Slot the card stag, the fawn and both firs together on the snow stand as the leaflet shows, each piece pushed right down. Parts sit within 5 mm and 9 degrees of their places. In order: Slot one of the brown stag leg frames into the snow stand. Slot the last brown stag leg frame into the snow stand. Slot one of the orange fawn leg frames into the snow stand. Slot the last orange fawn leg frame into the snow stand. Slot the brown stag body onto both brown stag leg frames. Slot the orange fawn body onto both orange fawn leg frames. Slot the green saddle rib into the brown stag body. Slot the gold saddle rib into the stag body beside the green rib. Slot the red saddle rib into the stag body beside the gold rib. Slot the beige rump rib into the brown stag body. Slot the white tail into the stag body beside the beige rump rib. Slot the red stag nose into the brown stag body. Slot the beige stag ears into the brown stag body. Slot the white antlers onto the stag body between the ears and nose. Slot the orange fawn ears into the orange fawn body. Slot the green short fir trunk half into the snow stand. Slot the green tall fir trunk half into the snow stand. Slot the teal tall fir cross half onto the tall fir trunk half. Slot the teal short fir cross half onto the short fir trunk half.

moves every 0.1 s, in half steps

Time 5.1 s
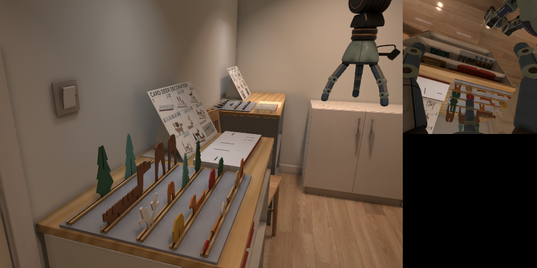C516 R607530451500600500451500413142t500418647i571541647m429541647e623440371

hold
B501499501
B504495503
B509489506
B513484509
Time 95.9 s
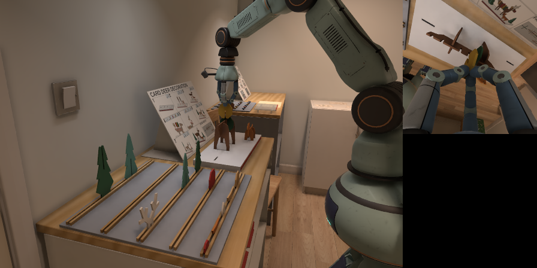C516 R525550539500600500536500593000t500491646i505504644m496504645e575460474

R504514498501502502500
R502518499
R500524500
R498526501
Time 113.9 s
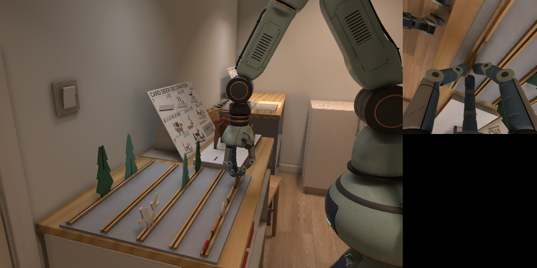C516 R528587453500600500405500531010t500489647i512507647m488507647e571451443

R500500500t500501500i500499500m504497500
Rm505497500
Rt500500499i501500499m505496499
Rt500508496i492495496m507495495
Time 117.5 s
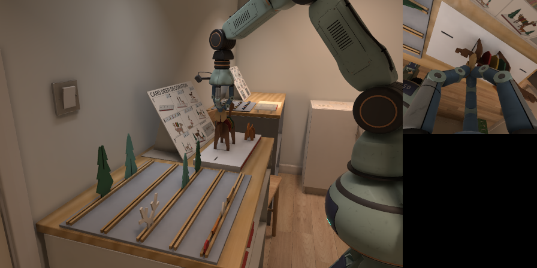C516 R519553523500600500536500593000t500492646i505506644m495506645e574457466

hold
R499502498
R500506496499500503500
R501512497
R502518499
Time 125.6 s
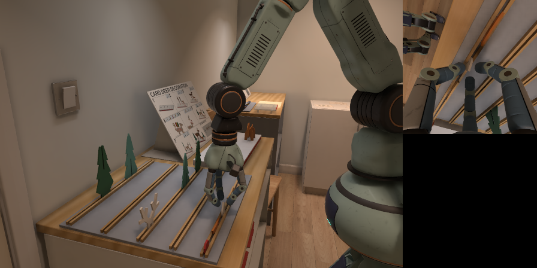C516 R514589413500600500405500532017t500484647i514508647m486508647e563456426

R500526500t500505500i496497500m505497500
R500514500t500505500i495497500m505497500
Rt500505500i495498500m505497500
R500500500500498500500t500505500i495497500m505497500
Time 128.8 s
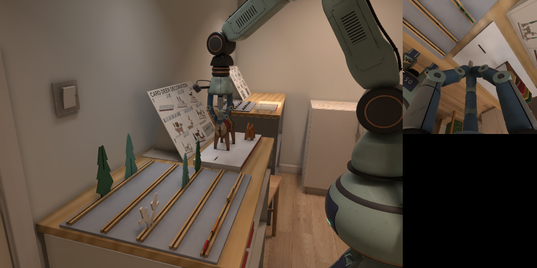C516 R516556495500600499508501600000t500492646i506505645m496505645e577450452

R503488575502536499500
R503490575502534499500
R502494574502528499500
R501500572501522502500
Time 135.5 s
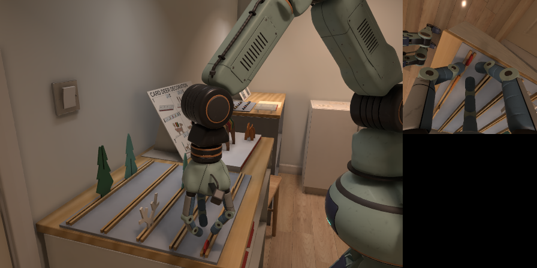C516 R503585379500600500405500531021t500482646i516509646m484510647e557463410

R501504497
R500500500
hold
hold
R499508503
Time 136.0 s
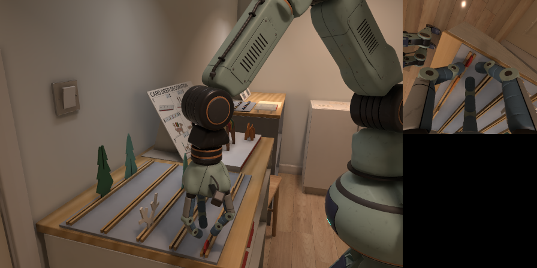C516 R503586379500600500405500531021t500482646i516509646m484510647e557463410

R499518503500502500500
R499528503
R499532503t500505500i496498500m504497500
R499528503
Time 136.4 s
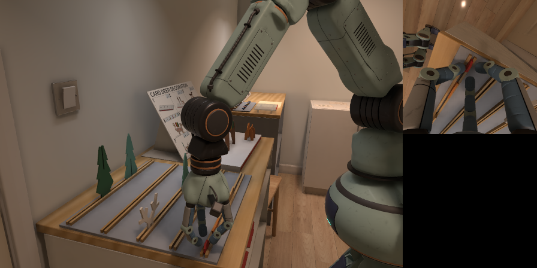C516 R502592380500600500405500532017t500484646i515508647m486508647e554466409

R500522500t500505500i496498500m504497500
R500512500t500505500i496497500m504497500
Rt500505500i496498500m504497500
Rt500505500i495497500m505497500
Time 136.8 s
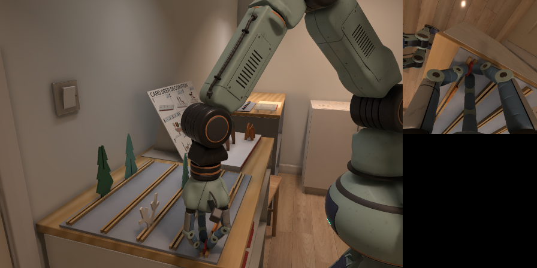C516 R502594380500600500405500532008t500489647i511506647m489506647e553467408

Rt500506497i492495496m508496496
Rt500518489i478487484m522487483
Rt500528479i468480469m532480468
R500498500t500530476i468479467m531479467
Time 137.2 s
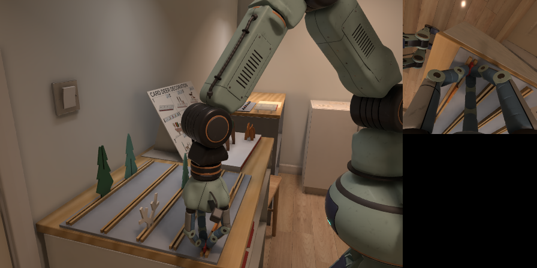C516 R502594380500600500405500532000t500491646i505505644m495505644e553467408

R500486500t500531476m531479468
R499472503t500530478m530479469
R501464517m530478469
R506462537500498500500i468479467m532479467
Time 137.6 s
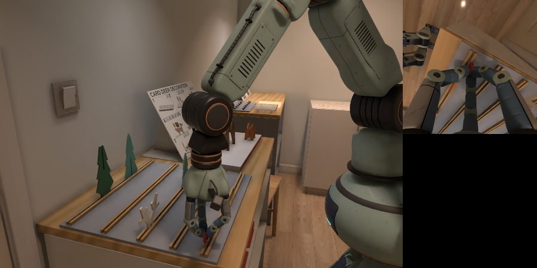C516 R503588383500600500405500531000t500492645i505505644m495505644e555464410

R511458563500494500500t500529478
R514456581500488500500
R517458591500482500500
R517460597502476499500
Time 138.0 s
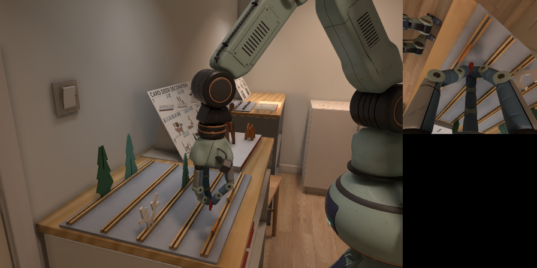C516 R506578401499600499402500521000t500492645i505505644m495505644e563456420

R517462602502474499500
R516464600502474499500
R515464603502472499500
R515466603502472499500
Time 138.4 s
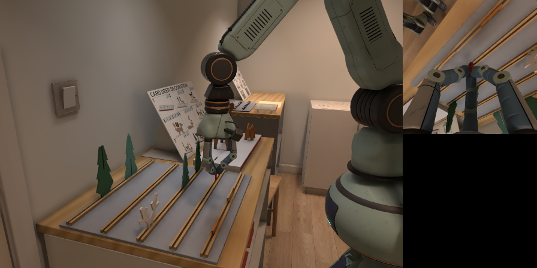C516 R510570423499600499400499500000t500492645i505505644m495505644e572450430

R518466604502472499500
R518466604502472499500
R516468605502472499500
R516470605502474499500
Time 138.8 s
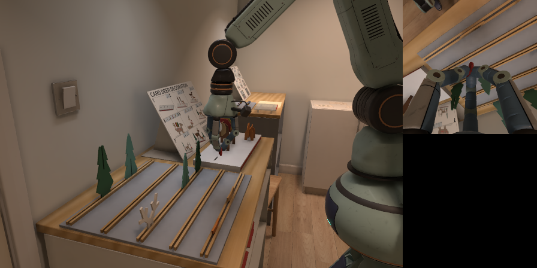C516 R514563446499600499402499479000t500492645i505505644m495505644e580447437

R516470605504474498500
R518470604504472498500
R517472606502472499500
R517474606502472499500
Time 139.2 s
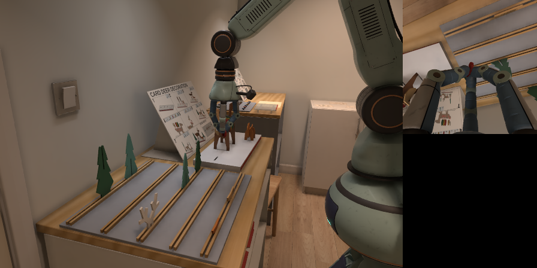C516 R518557469500600499409499459000t500492645i505505644m495505644e584445442

R516474605502472499500
R517474606502472499500
R516476605502474499500
R517476606502474499500
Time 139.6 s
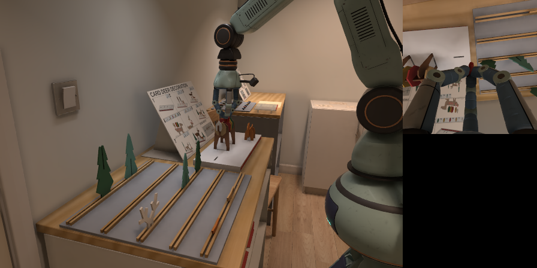C516 R522551492500600499419499441000t500492645i505505644m495505644e584446448

R519478606502472499500
R519478606502472499500
R518480604502474499500
R517482606502472499500
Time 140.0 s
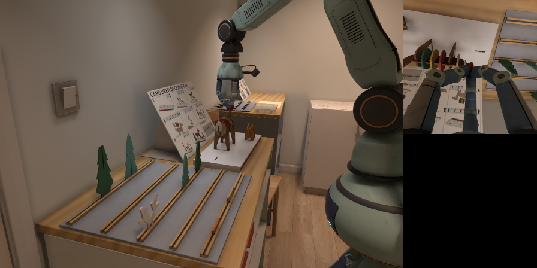C516 R527545518500600499436499423000t500492645i505505644m495505644e581451460

R517484606502472499500
R518484608503472501500
R520486607503474501500
R519490606502474499500
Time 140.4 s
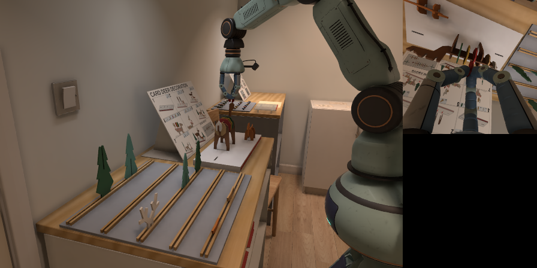C516 R530542538500600499451499413000t500492645i505505644m495505644e579456470

R519496606502476499500
R517502602503480501500
R515510592503486501500
R513520578502490499500
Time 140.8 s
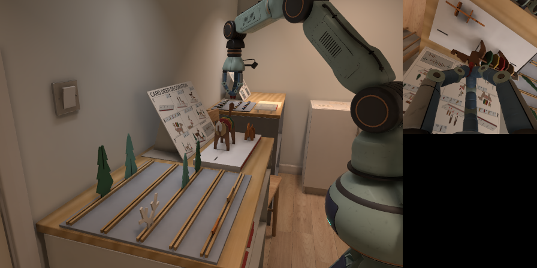C516 R534544562500600499464499407000t500492645i505505644m495505644e576470488

R509528549
R504528524
R501516508
hold
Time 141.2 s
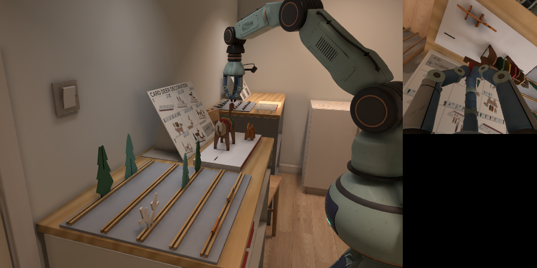C516 R535548565500600500464500407000t500492645i505505644m495505644e576472490

hold
hold
R500504500500498500500
R500508500502496499500
R500512500502496499500
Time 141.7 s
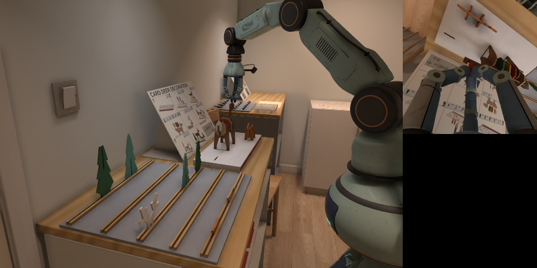C516 R535548565501600500466501406000t500492645i505505644m495505644e576472490

R500514500
R500516500
R500516500
R500510500
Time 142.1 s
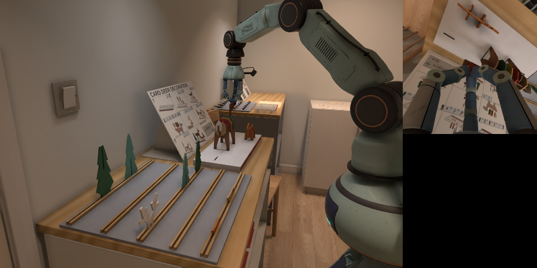C516 R535552565501600501467501406000t500492645i505505644m495505644e575473490

R500504500
hold
hold
Rt500523485i474483477m526483477
Rt500508496i490494494m510494494
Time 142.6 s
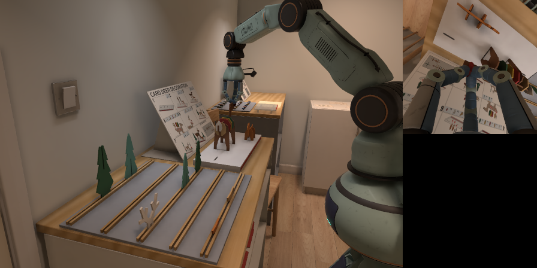C516 R535552565501600501467501406000t500492645i505505644m495505644e575473490

Rt500499500i501500500m499500500
Rt500497500i502501500m498501500
Rt500496499i504502499m496502499
Rt500494500i506502501m494503501
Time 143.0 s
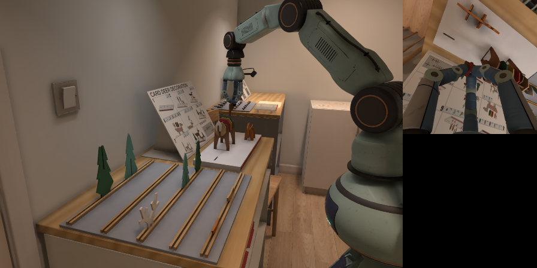C516 R535552565501600501467501406006t500488646i508507645m493507645e575473490

Rt500493500i506502501m493502501
Rt500496501i505502502m494501502
hold
Ri502501501
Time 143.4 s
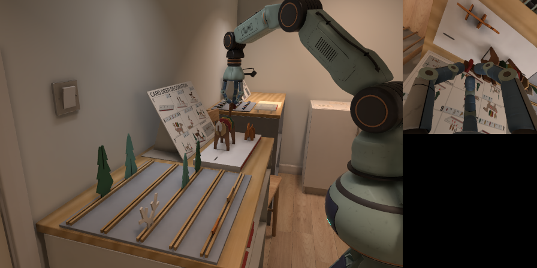C516 R535552565501600501467501406018t500482646i514509646m486508646e575473490

Rm499501500
Ri501500500
Rm499500500
hold
R500498500t500505500i496497500m503498500
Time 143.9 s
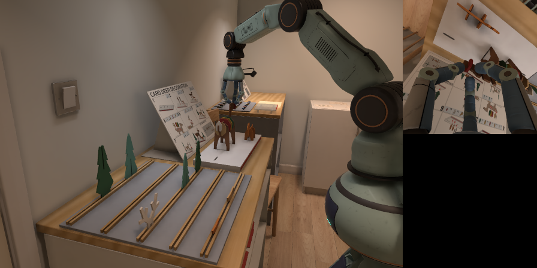C516 R535552565501600501467501406018t500483647i515509647m485508646e575473490

R501494502
R501494502t500505500i496497500m504498500
Rt500505500i495497500m504498500
Rt500505500i495497500m504498500
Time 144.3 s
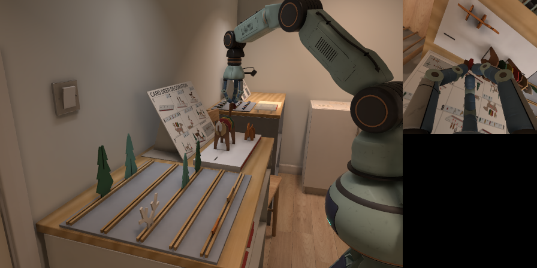C516 R535551565501600501467501406008t500489647i510506647m489506646e575473490

R500502500t500505500i495497500m504498500
Rt500505500i495497500m504498500
R500502500t500505500m504498500
R500502500m504497500
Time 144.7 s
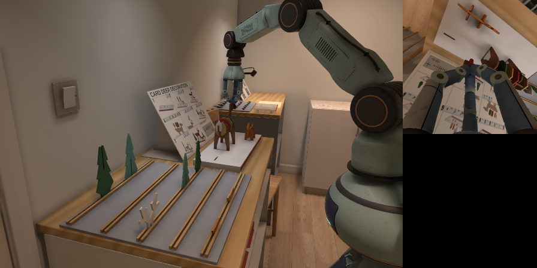C516 R535552565501600501467501406000t500493648i507504648m492505647e575473491

R500502500t500503499i496497498m502498499
R500502500t500506497i492495496m506496497
R500502500t500515491i481489487m517490488
Rt500527481i467481470m531482472
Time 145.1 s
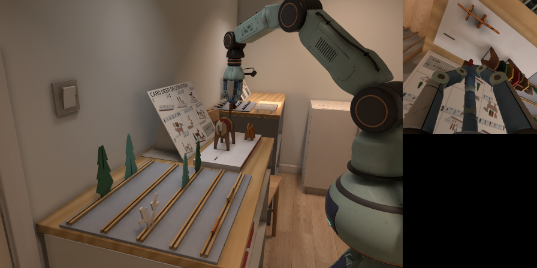C516 R535552565501600501467501406000t500494647i505504648m494504647e575473491

Rt500529479i464479465m533480468
hold
Rt500526481i468480469m530482472
R500492500t500523484i471482473m527484476
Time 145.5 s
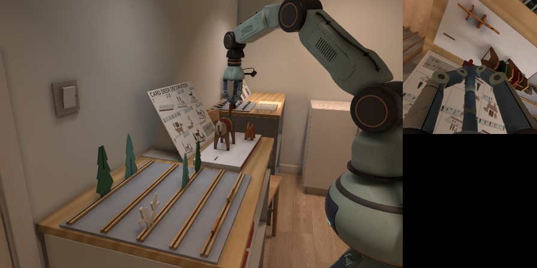C516 R535552565501600501467501406000t500495646i505504647m494504646e575473491

R499480498t500509493i486491487m514492489
R499472487500498500500t500493499i504501497m496502498
R496472467500496500500t500487500i511505499m490506500
R494478442500490500500
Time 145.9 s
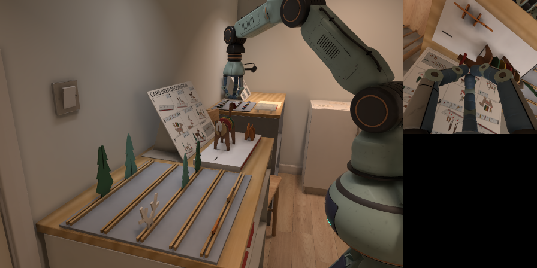C516 R534546558500600501470501405014t500484646i512507645m487508645e577467484

R491488416500482500500i508505502m493504502
R489498402500474500500
R489506397498468501500
R489512397498464501500
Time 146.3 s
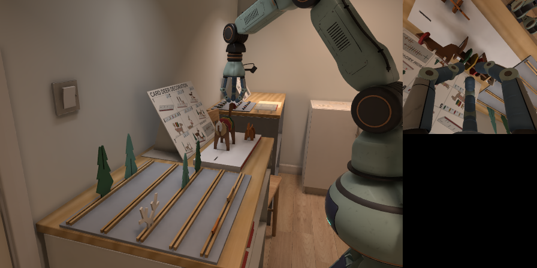C516 R532547538500600501490501401020t500482646i516509647m485509646e578458473

R488516396499462498500
R487518398499464498500
R486520395498462501500
R489522397498464501500
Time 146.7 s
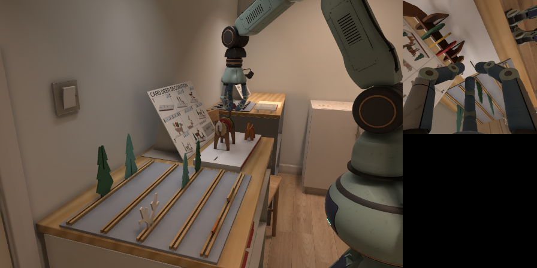C516 R529552513500600501522501402021t500482646i516509647m485509646e582450457

R490524395497464499500
R488524396497462499500
R487526398498462501500
R489528397498462501500
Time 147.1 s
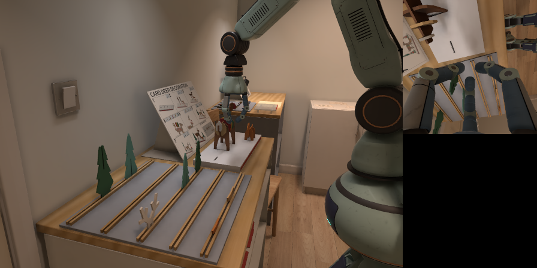C516 R527557493500600501546501411021t500482646i516509647m485509646e584447450

R489528397497464499500
R488528400497464499500
R488530400498464501500
R488532396498462501500
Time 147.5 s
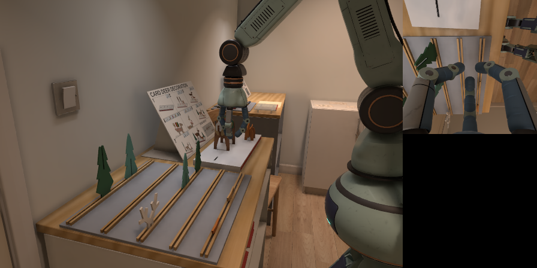C516 R525564470500600501569500427021t500482646i516509647m485509646e584446444

R488532400498464501500
R487536398498464501500
R490538399497464499500
R491538401497464499500
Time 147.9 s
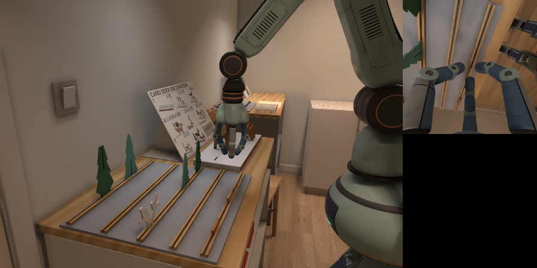C516 R522572448501600501586500449021t500482646i516509647m485509646e581446439

R488540400498464501500
R489542411498470501500
R491542421498480501500
R494538442498490501500
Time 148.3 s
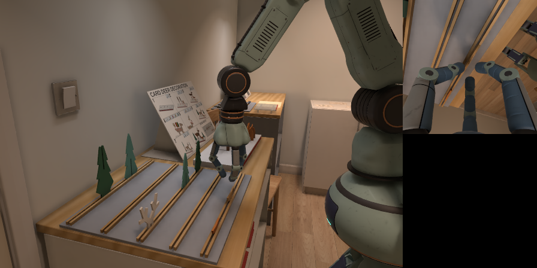C516 R520581430500600501595500467021t500482646i516509647m485509646e573450434

R496532462
R496522482
R498510495498500501500
R500502500
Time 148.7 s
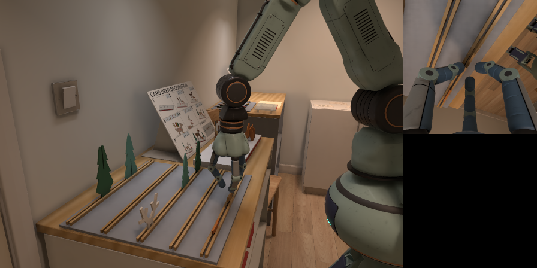C516 R520585426500600500595500468021t500482646i516509647m485509646e569452432

hold
hold
R500508500
R500518500
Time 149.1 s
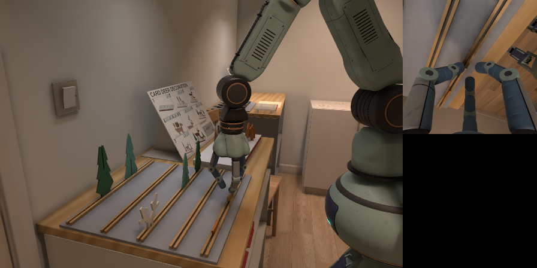C516 R520586426500600500595500468021t500482646i516509647m485509646e569452432

R501528497
R501534497500498500500t500504500i496497500m504498500
R500530500
R500522500t500504500i495497500m504498500
